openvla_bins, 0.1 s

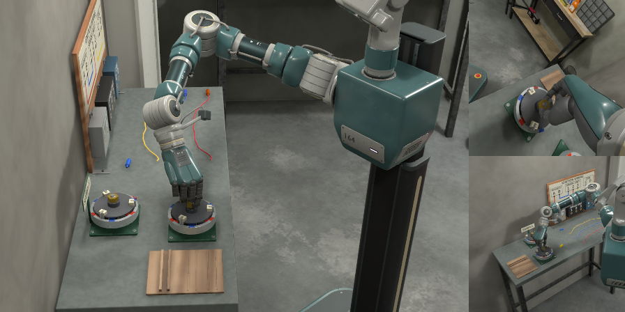R -103 106 1610, 0 82 57, 49 50 -72, 8, tips 14 31 124, 16 63 126, 6 45 63, -10 43 56, -22 41 51. Base. Camera 1063, 1 -83 -55

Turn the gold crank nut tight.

128 128 128 128 132 130 26 128 127 128 128 129 128 128 128 128 128 128 128 128 128 128 128 128 128
